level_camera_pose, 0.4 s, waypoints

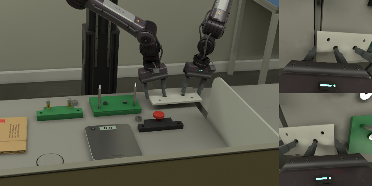R 123 871 1693, 18 98 5, -95 19 -26, 61. L 276 870 1736, -18 98 -5, -95 -19 -26, 61. Base. Camera 917, 3 46 89, 100 -7 0
R531718673518598505405519474061 L569717684482598495405481474061 B500500500

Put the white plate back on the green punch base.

R532698674520598505406521474060 L567698683480598495406479474060
